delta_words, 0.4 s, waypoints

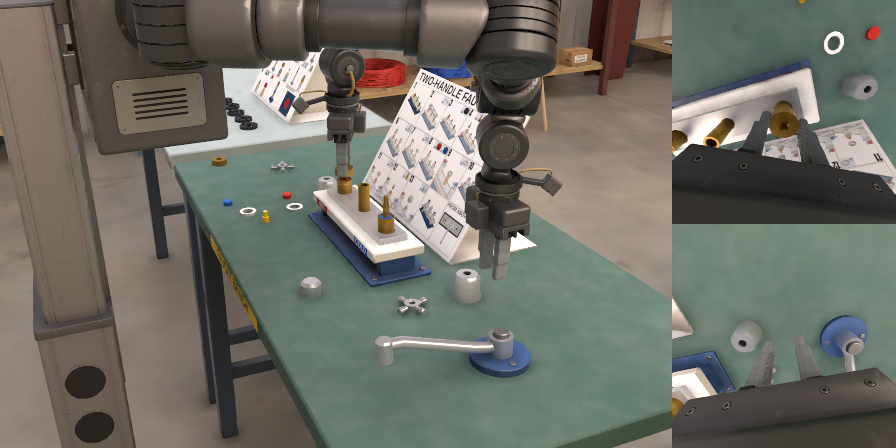R 234 553 1031, 0 100 0, 36 0 -93, 29. L 3 520 1406, 0 100 0, 14 0 99, 37. Base. Camera 1505, -1 42 91, 100 2 0

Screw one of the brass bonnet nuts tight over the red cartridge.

R right 0 L down 17 near 1 tipaway 0 close 10 B500500500
